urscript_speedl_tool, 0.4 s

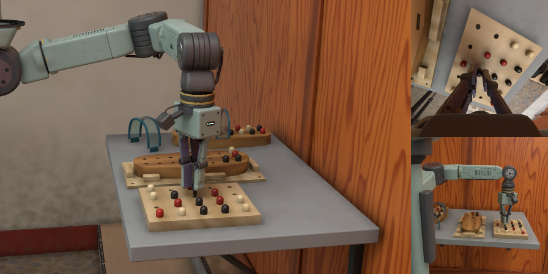R -7 409 1079, 1 100 0, 60 0 -80, 11. Camera 465, 1 29 96, 100 -3 0

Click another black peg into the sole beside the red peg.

speedl(in_tool([0.116, -0.084, -0.081, 0.01, -0.01, -0.28]), a=5)
rq_move(255)
